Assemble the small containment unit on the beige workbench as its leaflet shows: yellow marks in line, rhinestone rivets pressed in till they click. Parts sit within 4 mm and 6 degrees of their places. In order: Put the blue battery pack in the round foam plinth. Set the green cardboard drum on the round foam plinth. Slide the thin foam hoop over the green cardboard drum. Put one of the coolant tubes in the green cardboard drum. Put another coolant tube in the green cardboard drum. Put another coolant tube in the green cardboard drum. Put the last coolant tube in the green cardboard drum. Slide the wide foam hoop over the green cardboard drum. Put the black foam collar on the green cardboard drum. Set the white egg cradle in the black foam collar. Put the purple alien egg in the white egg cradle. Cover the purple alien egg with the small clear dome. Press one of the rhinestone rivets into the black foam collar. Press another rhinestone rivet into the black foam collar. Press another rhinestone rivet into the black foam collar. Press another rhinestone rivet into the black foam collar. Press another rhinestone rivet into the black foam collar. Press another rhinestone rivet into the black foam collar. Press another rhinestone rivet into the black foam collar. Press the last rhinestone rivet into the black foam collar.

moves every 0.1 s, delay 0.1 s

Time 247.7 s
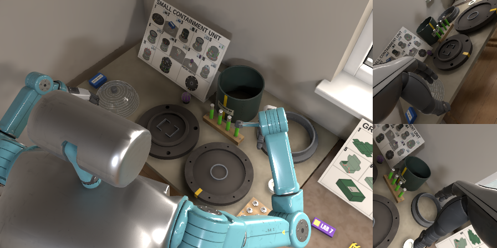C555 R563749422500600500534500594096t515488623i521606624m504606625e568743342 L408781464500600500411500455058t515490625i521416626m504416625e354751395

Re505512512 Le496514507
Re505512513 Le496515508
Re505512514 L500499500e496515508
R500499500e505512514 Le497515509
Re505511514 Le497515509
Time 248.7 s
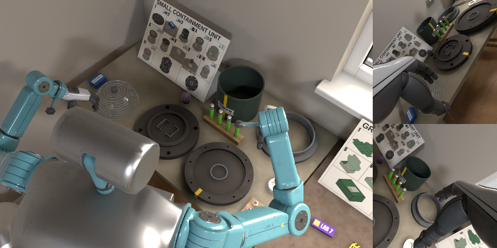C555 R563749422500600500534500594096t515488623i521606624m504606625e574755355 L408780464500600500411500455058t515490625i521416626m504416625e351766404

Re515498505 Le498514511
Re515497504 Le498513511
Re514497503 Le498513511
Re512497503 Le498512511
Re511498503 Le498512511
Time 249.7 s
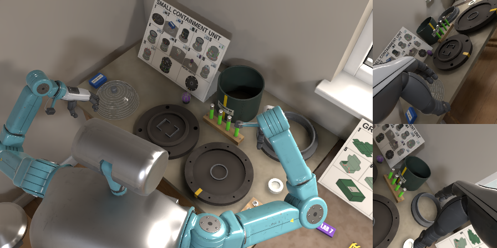C555 R563749422500600500534500594096t515488623i521606624m504606625e585753359 L408781464500600500411500455058t515490625i521416626m504416625e349778415

R500500500e504499502 L500501500e499506506
Re503500501 Le499505505
R500502501
Re502500500 Le500503503
L500501500
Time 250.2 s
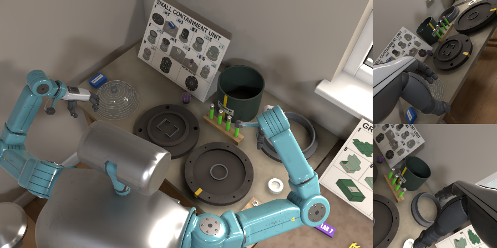C555 R563749422500600500534500594096t515488623i521606624m504606625e587753360 L408780464500600500411500455058t515490625i521416626m504416625e349781419

hold
hold
hold
hold
hold
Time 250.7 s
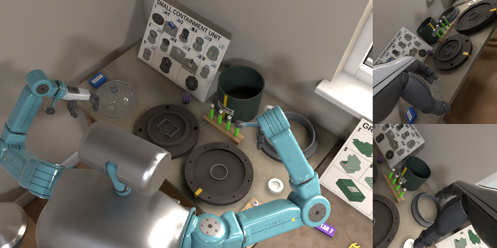C555 R563749422500600500534500594096t515488623i521606624m504606625e587753360 L408781464500600500411500455058t515490625i521416626m504416625e349781419

B502503495
B507510483
B515520466
B522529451
B527535440
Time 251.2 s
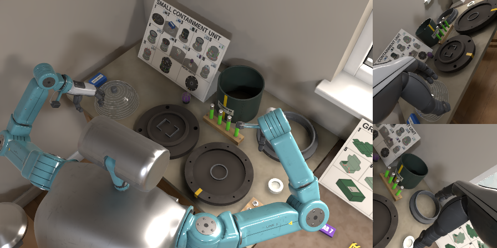C555 R565749420500600500541500591096t515488623i521606624m504606625e586753357 L413781473500600500408500462058t515490625i521416626m504416625e351781428

B530538434
R501500500 B530538433
B529536436
B525532444
B519525457
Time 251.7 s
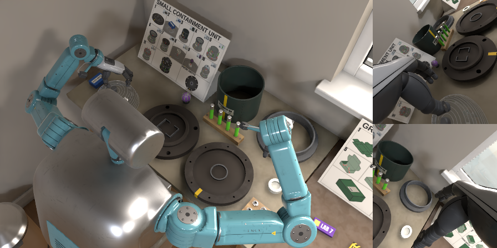C555 R571749412500600500562500579096t515488623i521606624m504606625e576753346 L437781500500600500401500485058t515490625i521416626m504416625e365781472

B512516472
hold
hold
hold
hold
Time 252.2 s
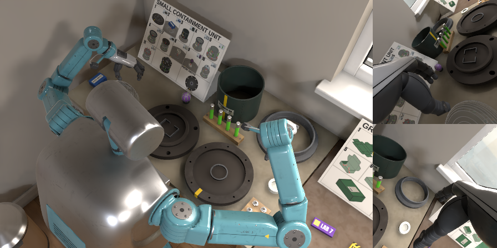C555 R573749409500600500567500574096t515488623i521606624m504606625e572753343 L445781506500600500400500492058t515490625i521416626m504416625e373781486

hold
hold
hold
L493503505500501500500e491496496
L485507511500503500500e483493493
L477511518500508500500
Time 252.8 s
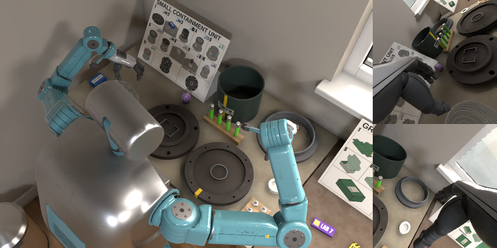C555 R573749409500600500567500574096t515488623i521606624m504606625e572753343 L444781507500600500400500493058t515490625i521416626m504416625e372781486

L471514523500513500500
L466517527500515500500e486493493
L463519528500517500500e485487495
L462520528500517500500e486481499
L463521529501517501500e491480503
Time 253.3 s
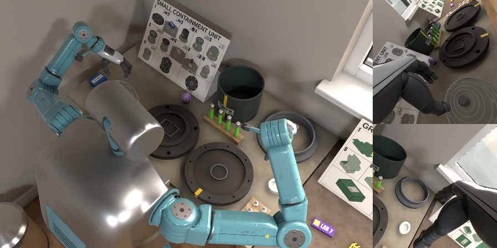C555 R573749409500600500567500574096t515488623i521606624m504606625e572753343 L426790521501600499402501518058t515490625i521416626m504416625e363776482

L464522529501518501500e494476506
L464522528501518500500e502480510
L464524528501517500500e510487513
L466527527501517501500e518493516
L470530523501516501500e522496518
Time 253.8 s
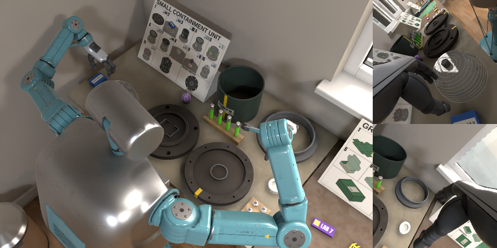C555 R573749409500600500567500574096t515488623i521606624m504606625e572753343 L409801535501600499411501545058t515490625i521416626m504416625e364768486

L476531518501515501500e525499517
L486528511501511501500
L495522505501506501500
L499513502
L500505501
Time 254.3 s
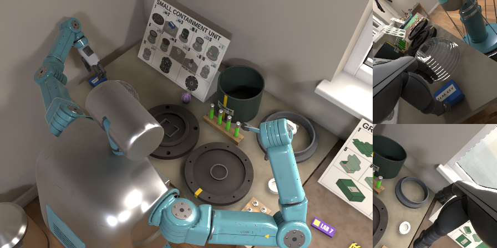C555 R573749409500600500567500574096t515488623i521606624m504606625e572753343 L399816543501600500423501563058t515490625i521416626m504416625e374769493

L501501500500500501500
L501500500
hold
hold
L501508500
